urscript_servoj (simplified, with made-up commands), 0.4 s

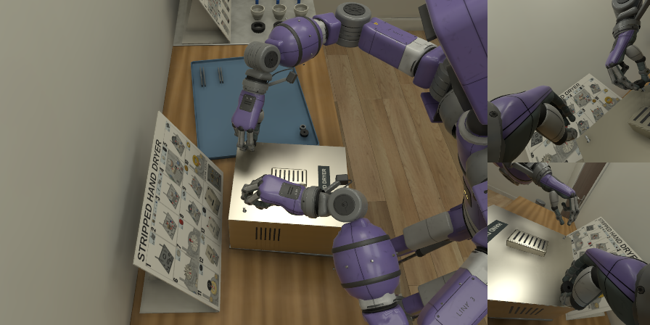R joints 119 54 -86 92 109 -61 -30, 553 -169 179, -3 2 -100, 44 90 1, 20, tips 15 30 124, 24 63 126, 6 66 125, -10 43 56. L joints 79 40 -53 130 14 -69 54, 551 43 217, 54 -20 -82, -77 28 -57, 12, tips 15 -33 125, 23 -60 126, 6 -60 125, -10 -40 66. Torso joints 394. Base. Camera 570 589 1027, 0 -63 -78, -100 1 -1
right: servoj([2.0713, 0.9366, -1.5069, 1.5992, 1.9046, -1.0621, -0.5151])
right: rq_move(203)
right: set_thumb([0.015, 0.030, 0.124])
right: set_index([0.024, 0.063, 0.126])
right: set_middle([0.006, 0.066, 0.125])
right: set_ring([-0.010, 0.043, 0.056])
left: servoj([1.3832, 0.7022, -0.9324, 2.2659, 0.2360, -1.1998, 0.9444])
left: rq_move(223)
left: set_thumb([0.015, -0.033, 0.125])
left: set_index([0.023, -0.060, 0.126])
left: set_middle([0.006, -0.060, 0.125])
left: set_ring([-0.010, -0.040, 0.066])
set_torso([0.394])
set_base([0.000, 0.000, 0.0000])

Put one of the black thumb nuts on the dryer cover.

right: servoj([2.0617, 0.9370, -1.5085, 1.6010, 1.8985, -1.0533, -0.5169])
right: rq_move(243)
right: set_thumb([0.015, 0.040, 0.122])
right: set_index([0.022, 0.059, 0.124])
right: set_middle([0.007, 0.060, 0.124])
right: set_ring([-0.010, 0.042, 0.057])
left: set_middle([0.006, -0.061, 0.125])
set_base([0.000, 0.000, 0.0002])
